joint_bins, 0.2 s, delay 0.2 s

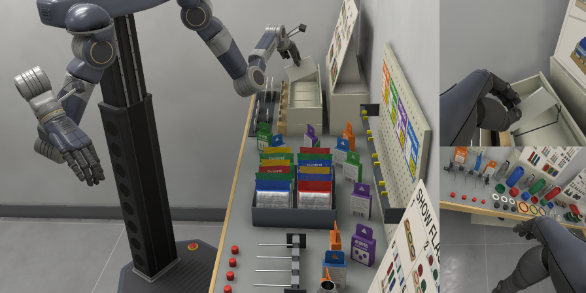R joints 104 37 -41 120 62 -109 -22, 291 -445 1108, 0 -1 -100, 100 0 0, 96, tips 15 -12 123, 21 106 124, 4 106 125, -13 107 122, -28 104 102. L joints 39 34 62 89 -29 -57 27, 131 733 982, 24 29 -92, 58 -81 -10, 0, tips 15 -40 124, 24 -53 125, 7 -53 125, -9 -41 58, -21 -40 52. Torso joints 696. Base. Camera 1258 -972 1708, -61 63 -48, 75 65 -9

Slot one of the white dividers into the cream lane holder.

128 128 128 128 128 128 128 255 128 128 128 128 128 128 128 128 128 128 128 128 128 128 128 129 133 124 120 113 126 132 1 128 128 128 128 128 128 128 128 128 128 128 128 128 128 128 128 128 128 128
